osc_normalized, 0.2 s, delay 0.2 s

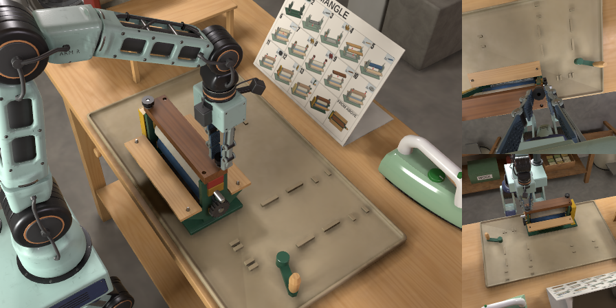R 411 -39 228, 0 0 -100, 8 -100 0, 28. Base. Camera -9 -695 1112, 37 55 -75, 83 -56 0

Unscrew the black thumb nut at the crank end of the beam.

[0.004, 0.002, 0.000, 0.001, 0.009, 0.634, 0.70, 0.000, 0.000, 0.000]
